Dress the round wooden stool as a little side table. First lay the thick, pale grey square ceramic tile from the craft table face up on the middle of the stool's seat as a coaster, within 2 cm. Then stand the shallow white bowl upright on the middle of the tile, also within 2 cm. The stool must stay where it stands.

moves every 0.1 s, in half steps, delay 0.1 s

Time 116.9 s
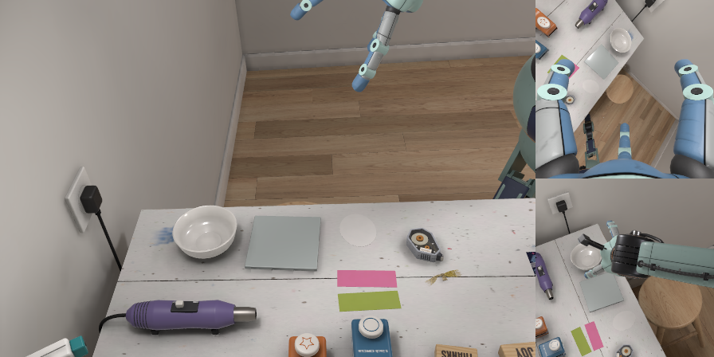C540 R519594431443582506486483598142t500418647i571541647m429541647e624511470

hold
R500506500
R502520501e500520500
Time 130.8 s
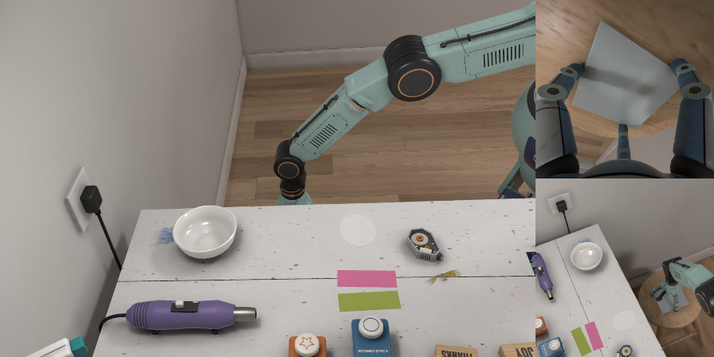C540 R495763501500600500401500513136t500429649i569536648m430537647e559641492

R500498500t499507502
Rt499507502
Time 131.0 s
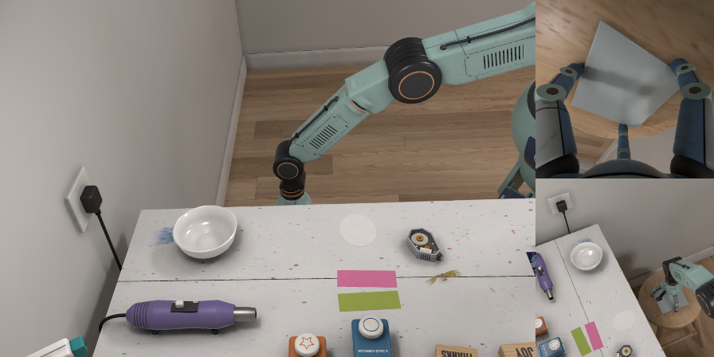C540 R495763501501600499401501513136t500429648i569536648m430537647e559642493

R500498500
Rt499507501m546490504
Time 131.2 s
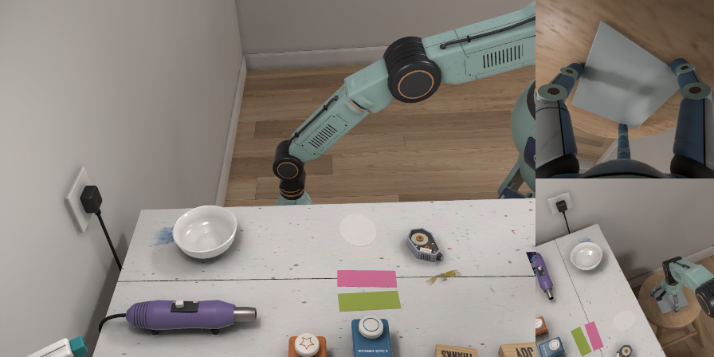C540 R495763501501600499401501513136t500429649i569536648m430537647e559641493

Rt499507501i453490503
Rt499506501
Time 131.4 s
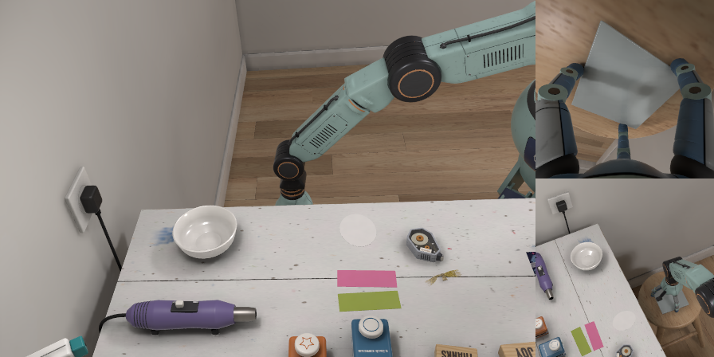C540 R495763501500600499401500513136t500429649i569536648m430537647e559641493

R500500500t500504501i474493505m525493505
Rt500501500i498499501m502499501
Rt500498500i502501499m498501500
Rt500496501i503502499m497502499
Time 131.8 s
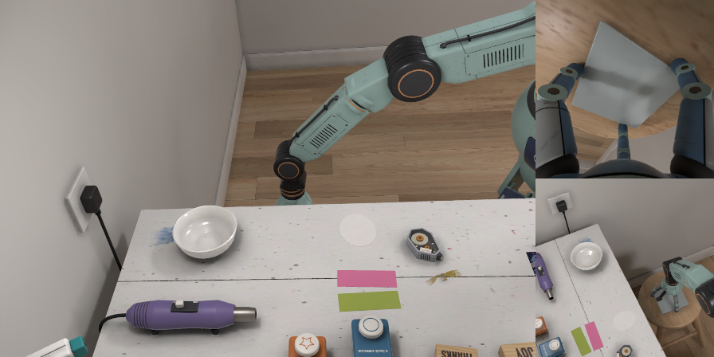C540 R495763501500600499401500513138t500429649i570536648m429537647e559641492

Rt500487496i507506495m494506495
Rt500481491i510509492m492508493
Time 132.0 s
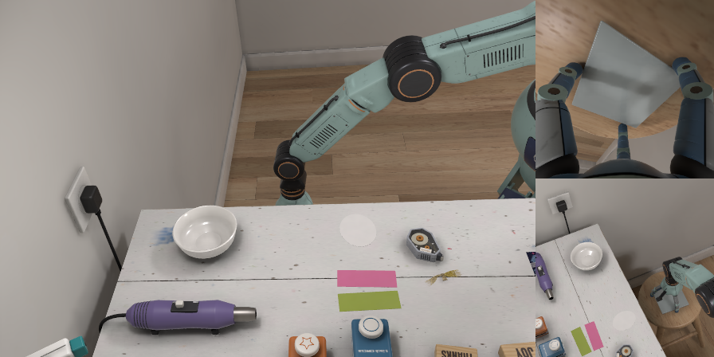C540 R495763501500600500401500513142t500426649i572537647m427538646e559641492

Rt500486492i506506495m495506496
Rt500494496
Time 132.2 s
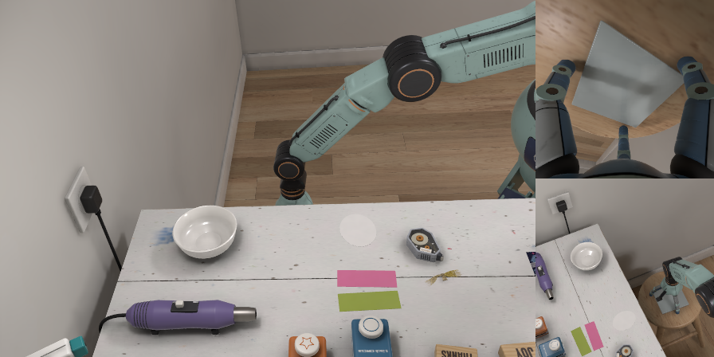C540 R495763501500600500401500513142t500415645i576542643m423542643e559641492

Ri500501500m500501500
hold
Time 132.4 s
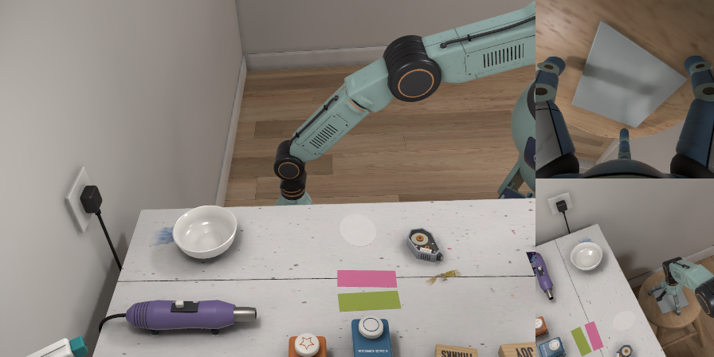C540 R495763501500600500401500513142t500409641i579544641m420545641e559641492

hold
hold
R500494500
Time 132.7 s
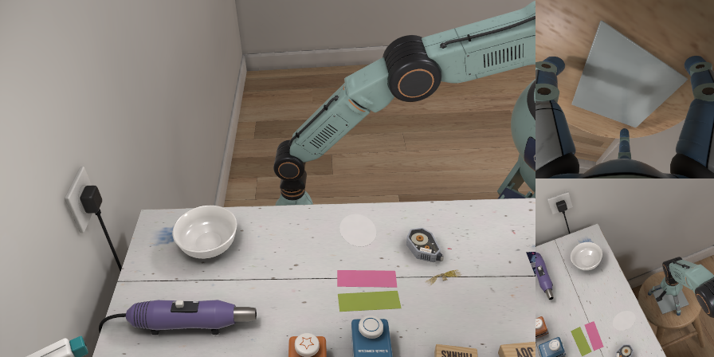C540 R495763501500600500401500513142t500409641i579545641m421545641e559641492

R500480500
R500462500
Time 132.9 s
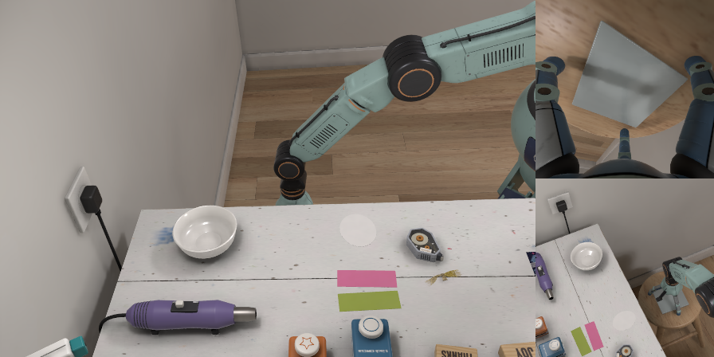C540 R495762501500600500401500513142t500409641i579545641m421545641e558640492

R499444497499500502500
R498426495496500503500
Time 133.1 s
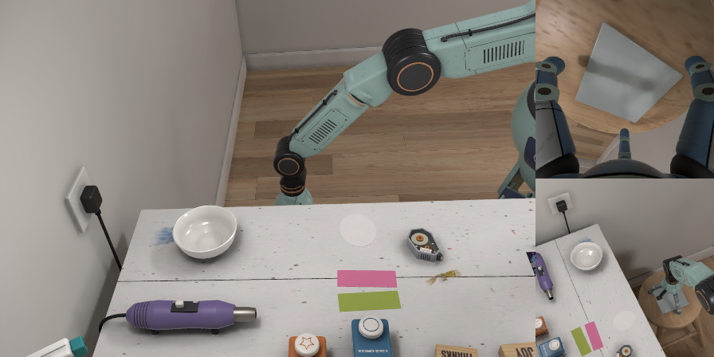C540 R495759501500600500401500513142t500409641i579545641m421545641e558635492

R497412492495502504500
R493400487492504507500
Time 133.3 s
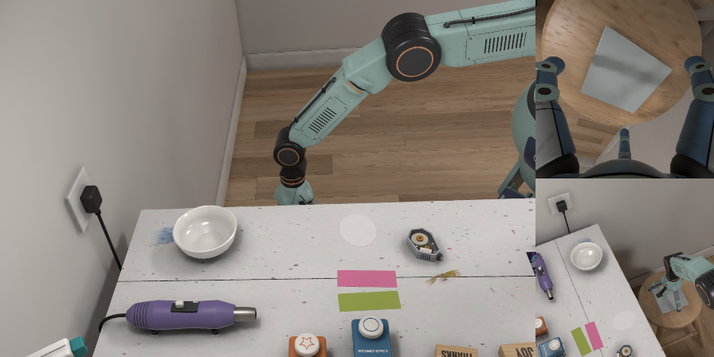C540 R495751500498600499401498513142t500409641i579545641m421545641e557626491

R491398482488504510500
R490396479487504511500
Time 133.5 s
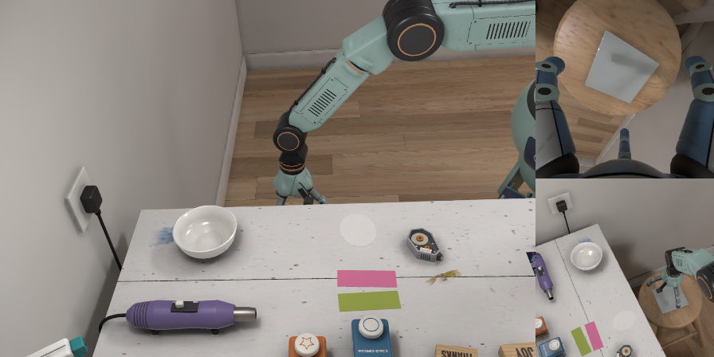C540 R494740498495600496401496515142t500409641i579545641m421545641e557614491

R488394476486506513500
R489396474484506514500
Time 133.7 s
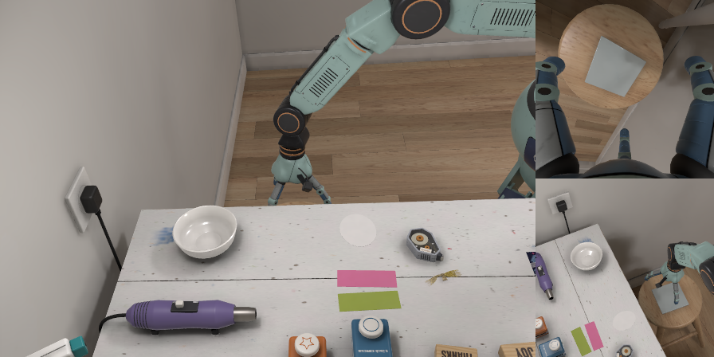C540 R493728496490599492402491517142t500409641i579545641m421545641e559603490

R489396474484506514500
R488396476484506514500
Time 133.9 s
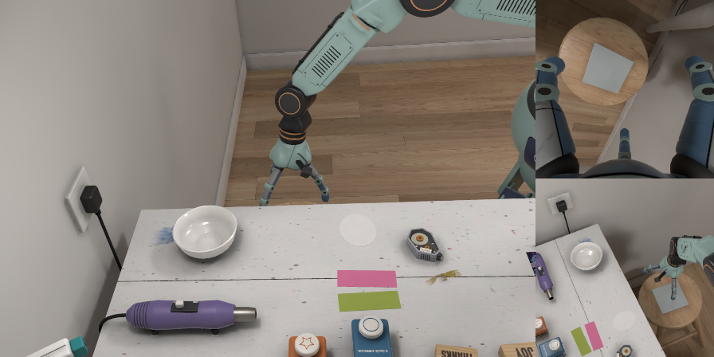C540 R491716493484598486403487520142t500409641i579545641m421545641e562593490

R486398475481508515500
R486400470480508517500
